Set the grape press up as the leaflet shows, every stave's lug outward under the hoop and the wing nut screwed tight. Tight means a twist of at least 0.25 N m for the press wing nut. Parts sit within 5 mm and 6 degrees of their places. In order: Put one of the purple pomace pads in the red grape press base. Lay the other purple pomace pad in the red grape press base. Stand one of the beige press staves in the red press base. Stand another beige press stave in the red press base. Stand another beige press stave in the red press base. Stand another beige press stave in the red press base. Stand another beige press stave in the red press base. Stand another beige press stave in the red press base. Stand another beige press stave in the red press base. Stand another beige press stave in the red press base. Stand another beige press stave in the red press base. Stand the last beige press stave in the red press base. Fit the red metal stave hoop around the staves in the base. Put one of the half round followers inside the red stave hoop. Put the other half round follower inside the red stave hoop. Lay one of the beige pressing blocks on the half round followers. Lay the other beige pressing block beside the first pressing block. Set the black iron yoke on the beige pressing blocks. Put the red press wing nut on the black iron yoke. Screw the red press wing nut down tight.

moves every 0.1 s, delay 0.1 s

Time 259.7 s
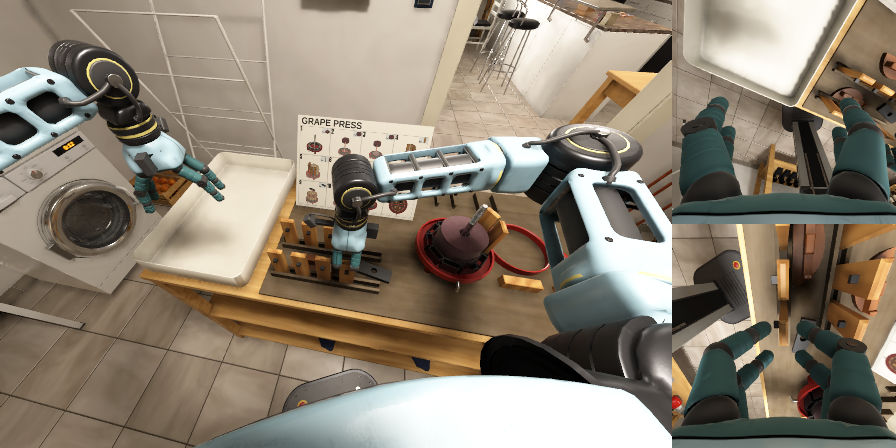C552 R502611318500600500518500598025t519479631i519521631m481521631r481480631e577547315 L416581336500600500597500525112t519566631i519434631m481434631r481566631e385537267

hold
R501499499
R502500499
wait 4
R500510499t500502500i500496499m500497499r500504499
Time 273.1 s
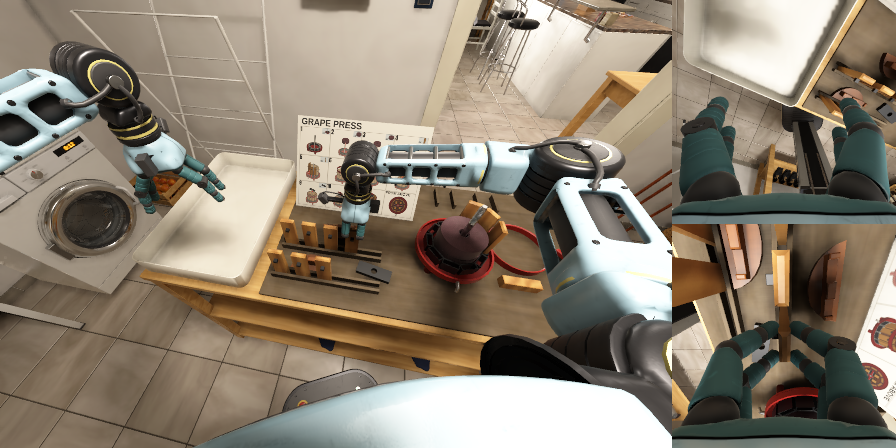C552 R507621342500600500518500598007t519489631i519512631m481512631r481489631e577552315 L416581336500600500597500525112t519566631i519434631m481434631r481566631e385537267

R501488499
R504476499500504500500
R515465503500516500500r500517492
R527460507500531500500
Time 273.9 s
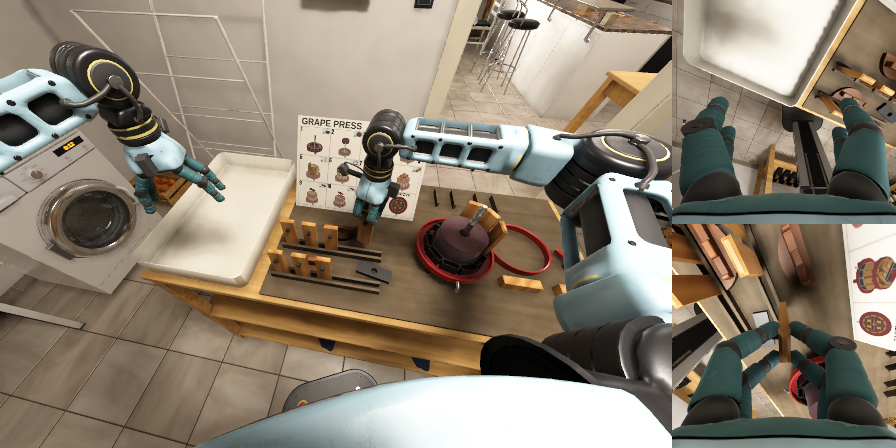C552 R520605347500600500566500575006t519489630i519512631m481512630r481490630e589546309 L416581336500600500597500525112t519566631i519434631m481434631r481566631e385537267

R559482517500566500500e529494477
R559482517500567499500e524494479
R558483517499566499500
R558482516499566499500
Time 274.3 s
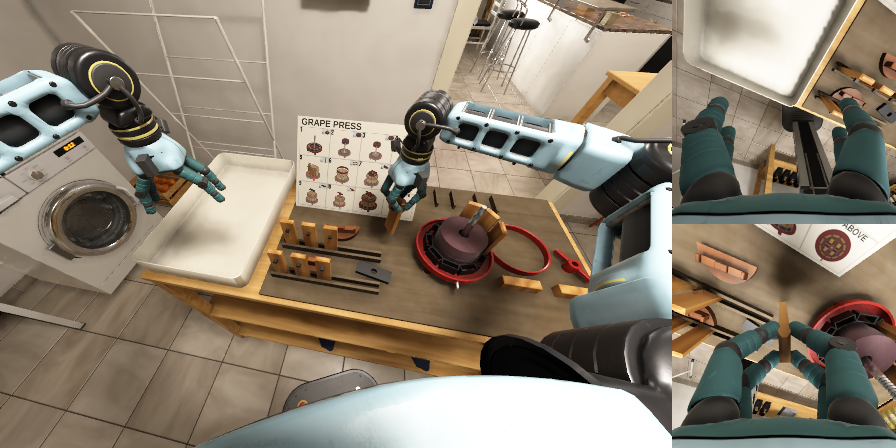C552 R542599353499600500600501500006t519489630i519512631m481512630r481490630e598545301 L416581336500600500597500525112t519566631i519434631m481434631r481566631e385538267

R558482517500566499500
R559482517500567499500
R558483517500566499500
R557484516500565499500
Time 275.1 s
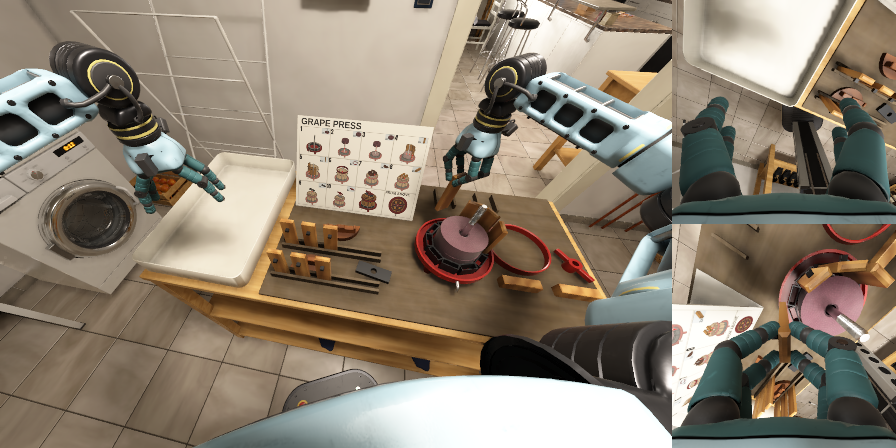C552 R575591364499600500525500403006t519489630i519512631m481512630r481490630e605545293 L416581336500600500597500525112t519566631i519434631m481434631r481566631e385537267

R508509501500510499500
R503505500
hold
hold
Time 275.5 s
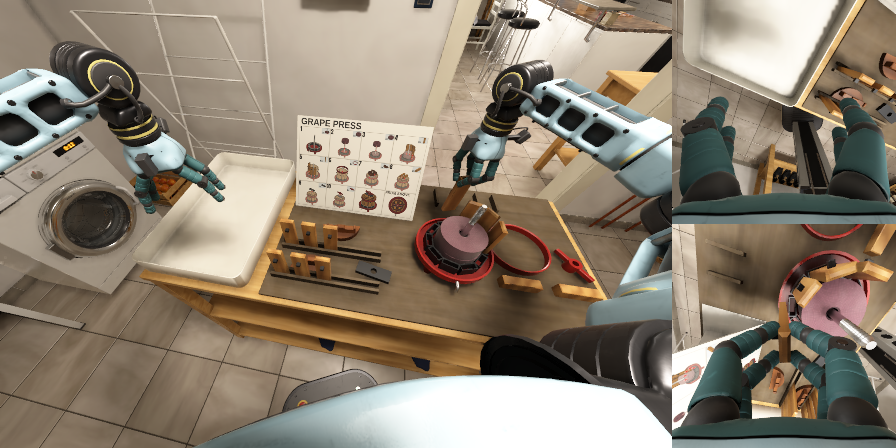C552 R578594365500600500512500401006t519489630i519512631m481512630r481490630e605546293 L416581336500600500597500525112t519566631i519434631m481434631r481566631e385537267

hold
hold
hold
R498499498
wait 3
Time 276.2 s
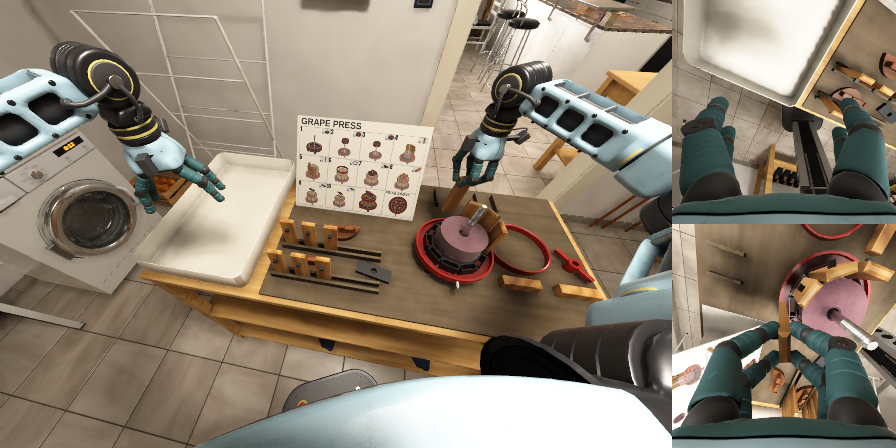C552 R578594365500600500512500401006t519489630i519512631m481512630r481490630e605546293 L416581336500600500597500525112t519566631i519434631m481434631r481566631e385537267

R499504491
R499510484499501500500
R499518482498501500500
R499522485
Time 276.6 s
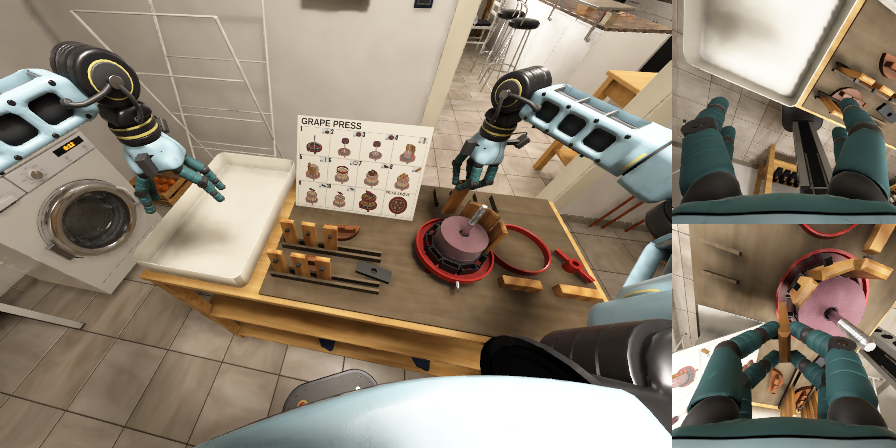C552 R578598361500600499512499401006t519489630i519512631m481512630r481490630e607547291 L416581336500600500597500525112t519566631i519434631m481434631r481566631e385537267

R499523491
R499521496
R499521498
R499520499e498500502 Le501499501
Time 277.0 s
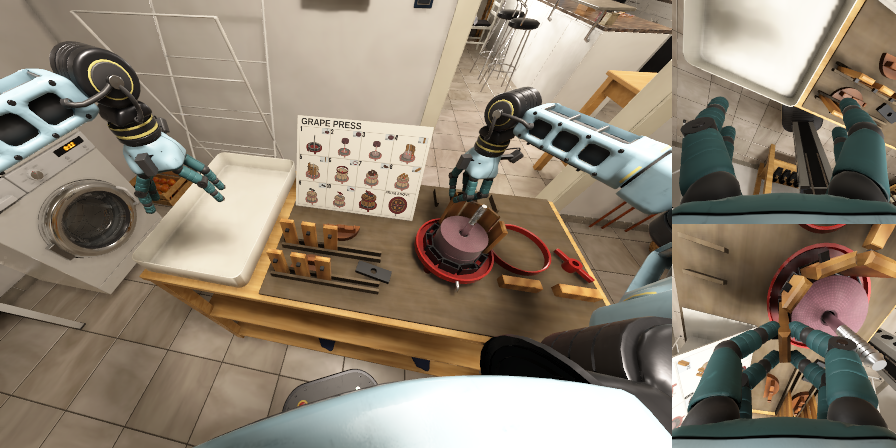C552 R578605359500600498512498401006t519489630i519512631m481512630r481490630e608548290 L416581336500600500597500525112t519566631i519434631m481434631r481566631e385537267

R499519498
R500515498
R500510498t499511495m500482491
hold
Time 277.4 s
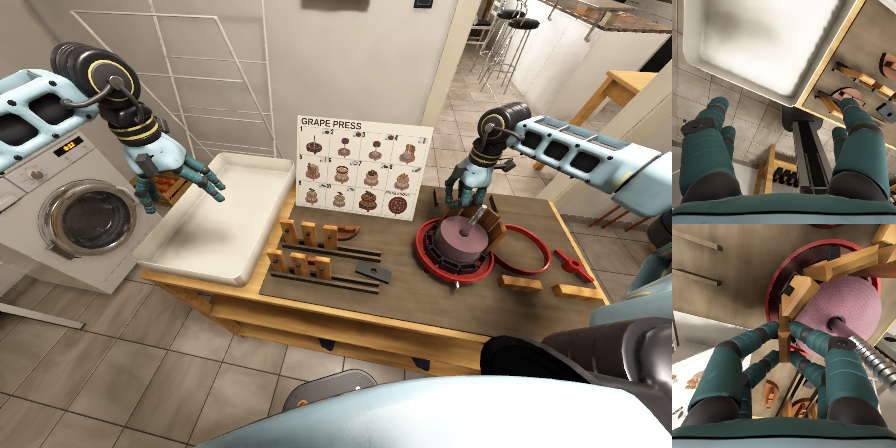C552 R578611359500600498512498401006t519489630i519512631m481512630r481489630e608548290 L416581336500600500597500525112t519566631i519434631m481434631r481566631e385537267

hold
hold
R499499499t500508497i500485493m500486494r500513494 L493499491500498500500
Rt500503499i500495498m500495498r500505498 L485498481500497500500
R499498499t500499500i500501500m500501500r500499500 L473496467500494500500
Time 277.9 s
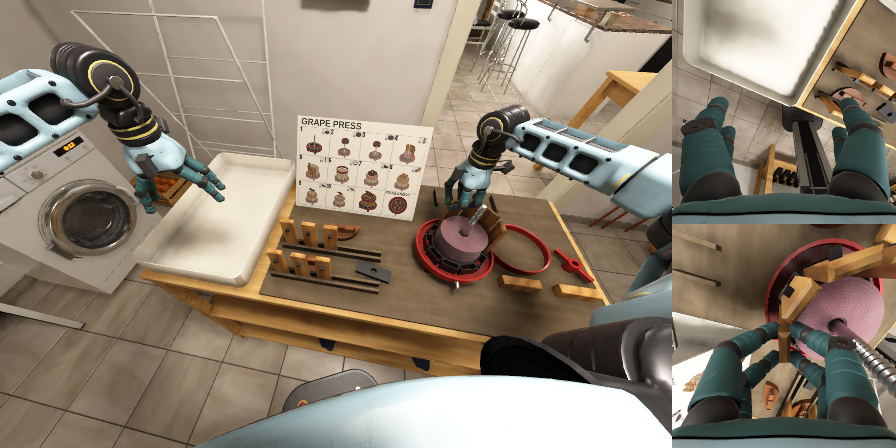C552 R578611359500600498512498401007t519489631i519512631m481512630r481489631e607548290 L414581334500600500597500526112t519566631i519434631m481434631r481566631e383537265

R498496498t500497500i500503500m500503500r500497500 L463494456500492500500
R497486497500499500500t500495500i500505500m500505500r500495500 L454493446500490500500
R494475496500496500500t500492500i500508500m500508500r500491500 L450492440500490500500
R480467490500483500500m500506500r500493500 L448492437499489500500
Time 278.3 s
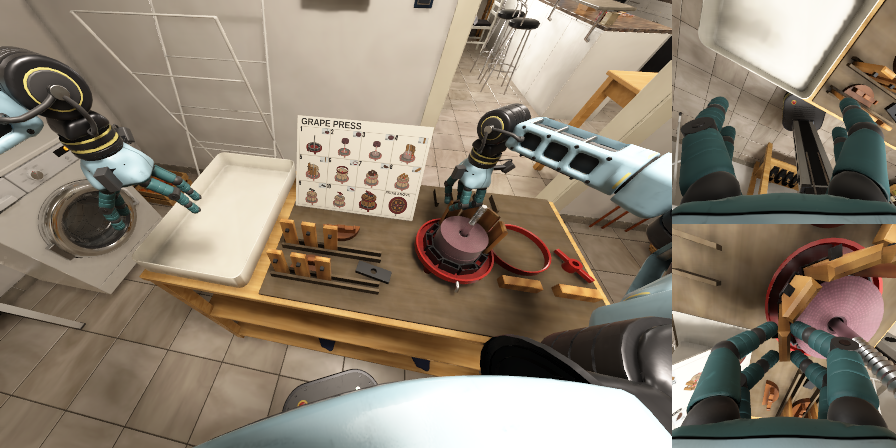C552 R578609359500600498512498401014t519485631i519515631m481516631r481486631e608548290 L403579321500600501594500534112t519566631i519434631m481434631r481566631e373539248

R463466483500468500500t500496500i500504500 L449492438499489500500
R445475476500452500500 L454493444499490500500
R434487472500441500500 L460495452499491500500
R428498469500435500500 L471496464499493500500
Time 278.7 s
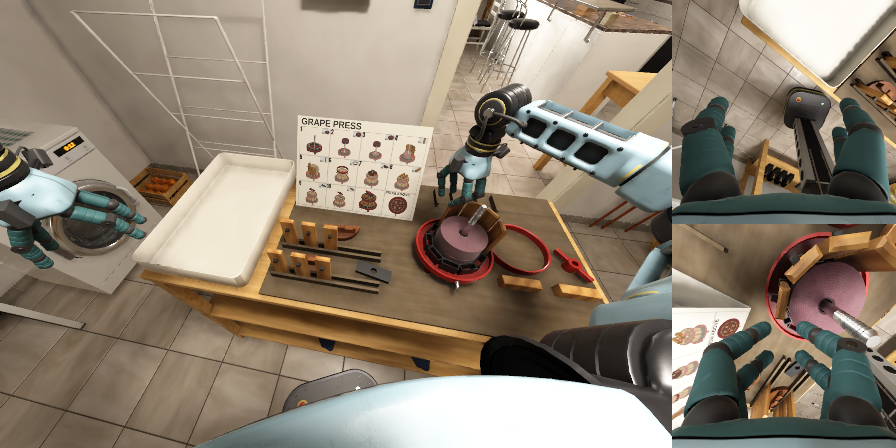C552 R565599354501600498547498412025t519479631i519520631m481521631r481480631e607546292 L387577302500600501589499545112t519566631i519434631m481434631r481566631e368543229

R426504468500433501500e482495522 L480497475
R425506467500432501500 L490498486
R425506466500432501500 L496499493499499500500
R425506466499432501500
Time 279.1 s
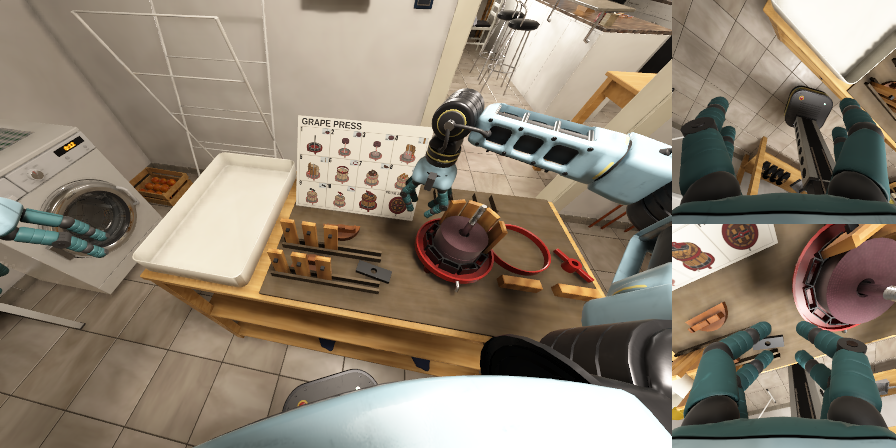C552 R538600343502600500598498478025t519479631i519520631m481521631r481480631e600545300 L381576295500600501587500549112t519566631i519434631m481434631r481566631e368544222

R424506466499432502500
R424507466499432502500e455499534
R424507466499432502500e449498533
R425506466499433502500e442498531
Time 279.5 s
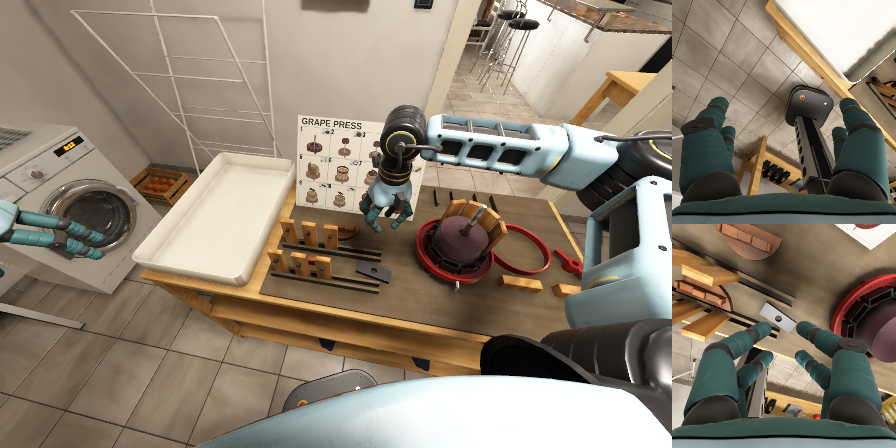C552 R516602334502600500590498544025t519479631i519520631m481521631r481480631e586544311 L381576294500600500587500550112t519566631i519434631m481434631r481566631e368544222

R427507467499434502500
R435513470499442501500
R447519475500452501500
R465522483500468502500 L501499499
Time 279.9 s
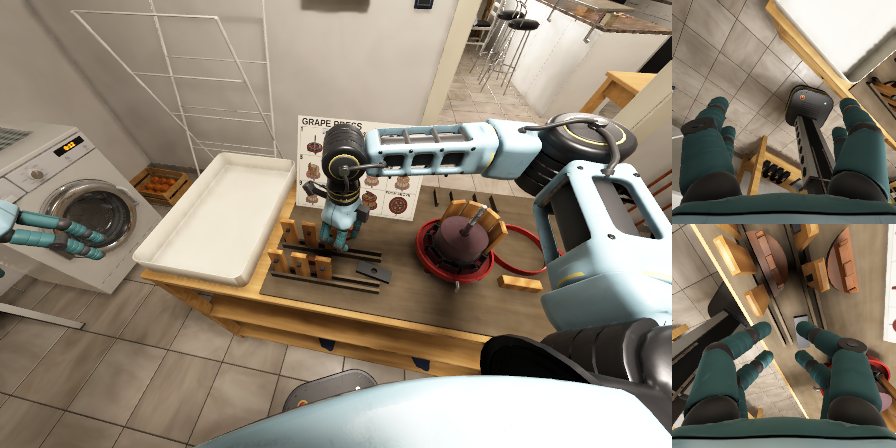C552 R491606323502600500534499594025t519479631i519520631m481521631r481480631e567545319 L381576294500600500587500550112t519566631i519434631m481434631r481566631e368544222

R481520490500482502500
R493514495
R498508498500497501500
hold
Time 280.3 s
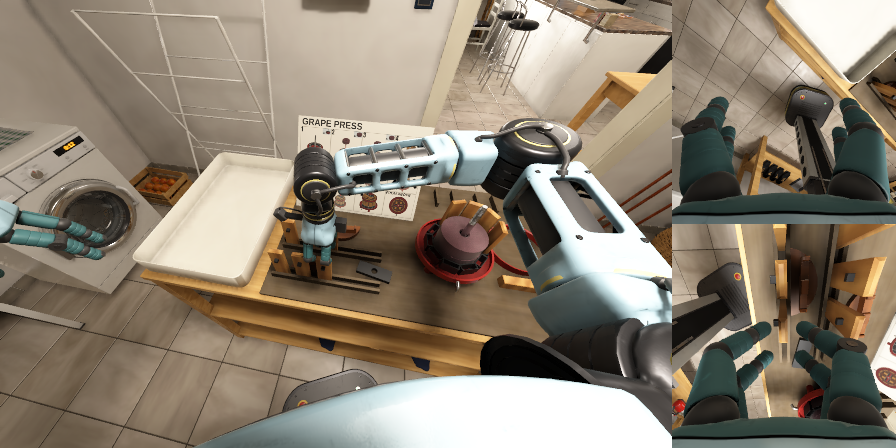C552 R486611321501600500518500598025t519479631i519520631m481521631r481480631e562548320 L381576294500600500587500550112t519566631i519434631m481434631r481566631e368544222

hold
hold
hold
hold
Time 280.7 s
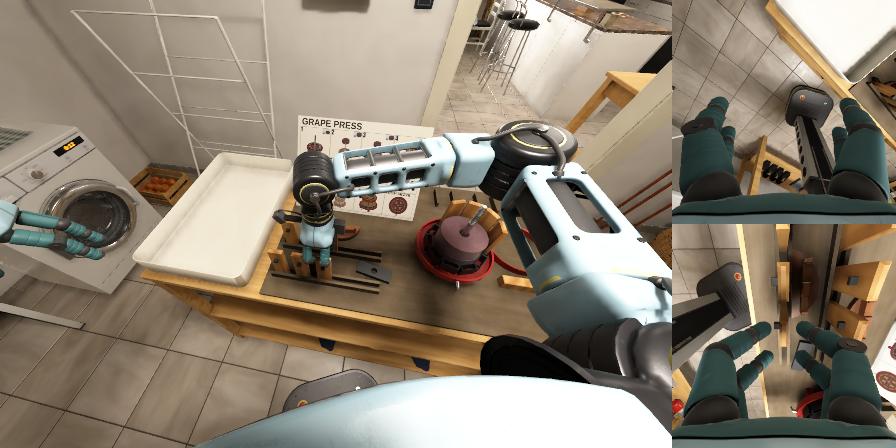C552 R486612321500600500518500598025t519479631i519520631m481521631r481480631e562548320 L381576294500600500587500550112t519566631i519434631m481434631r481566631e368544222

hold
hold
R502500499 L502499499
R503500500 L502498499
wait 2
L502499499
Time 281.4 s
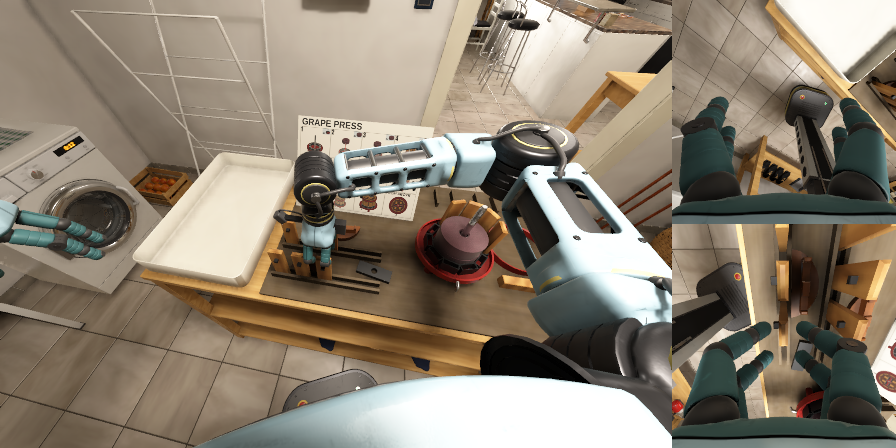C552 R486612321500600500518500598025t519479631i519520631m481521631r481480631e563548320 L381576294500600500587500550112t519566631i519434631m481434631r481566631e368544222

hold
hold
R502510498i500498500m500499500r500501500
R503521498t500505499i500492498m500493498r500508498
R503526498t500502499i500497499m500497499r500503499
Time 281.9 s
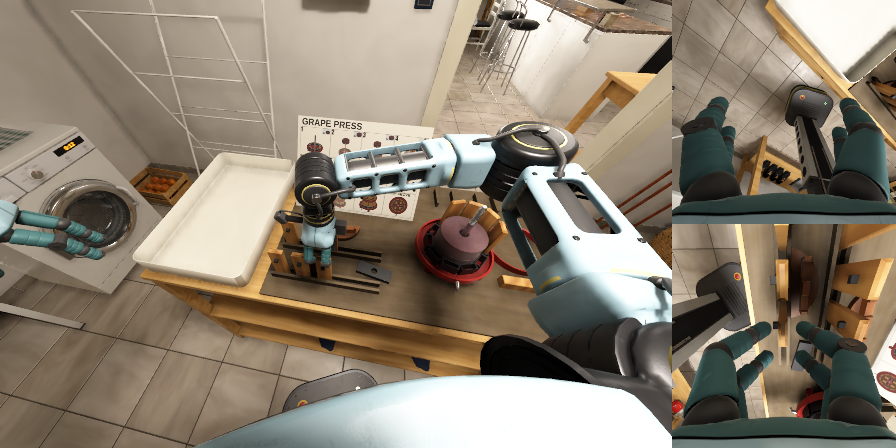C552 R487614321500600500518500598022t519480631i519519631m481519630r481481631e563550320 L381576294500600500587500550112t519566631i519434631m481434631r481566631e368544222

R502523499t500506498i500491497m500491497r500509497
R501515499t500503501i500497501m500498501r500502501
hold
Rt500501502i500499502m500500502r500501502
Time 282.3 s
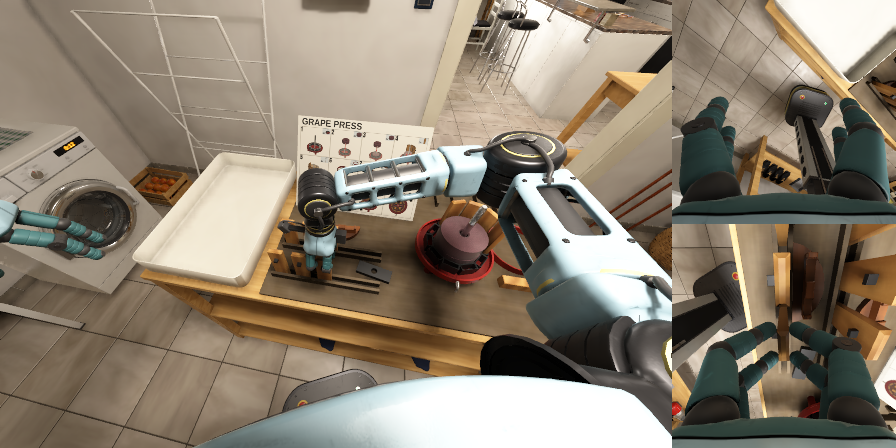C552 R487621321500600500518500598012t519485631i519513630m481514630r481486630e562552320 L381576294500600500587500550112t519566631i519434631m481434631r481566631e368544222

Rt500504500i500497501m500498501r500503501
Rt500505500i500496500m500497500r500504500
Rt500505500i500499500m500496500r500505500
Rt500502499i500495498m500497499r500503499
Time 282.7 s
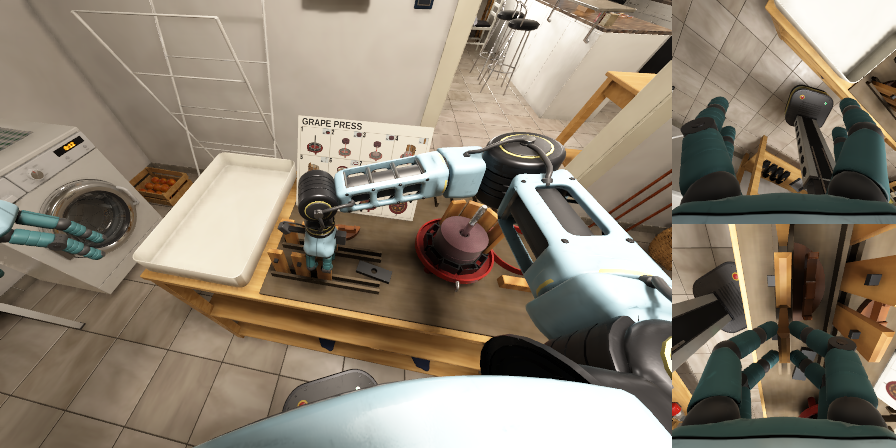C552 R487621321500600500518500598009t519488632i519513632m481514631r481488631e562552320 L381576294500600500587500550112t519566631i519434631m481434631r481566631e368544222

Rt500506497i500488495m500489496r500510496
R502500499t500511495i500480491m500482492r500517492
R502498499t500512494i500479490m500481491r500518491
R502488499i500481490
R505476501500503500500
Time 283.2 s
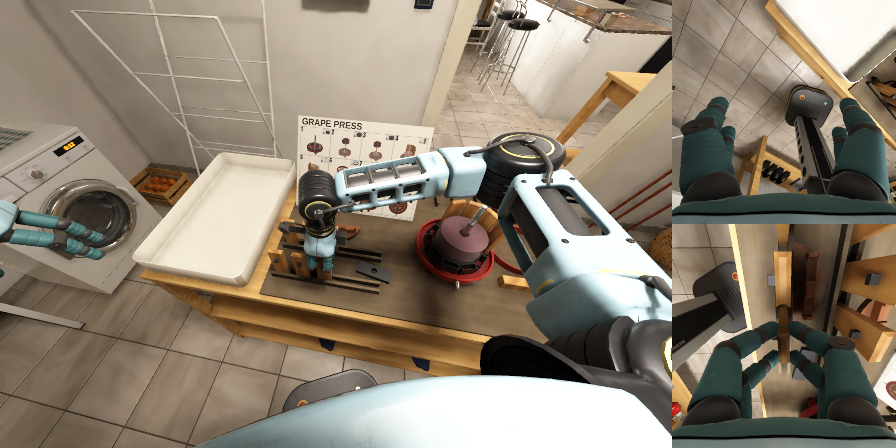C552 R487620321500600500518500598006t519488631i519511631m481512631r481489631e563552320 L381576294500600500587500550112t519566631i519434631m481434631r481566631e368544222

R516463506500512500500
R530456514500524500500
R549460522500538500500e547482486
R563468529500550500500e554485480
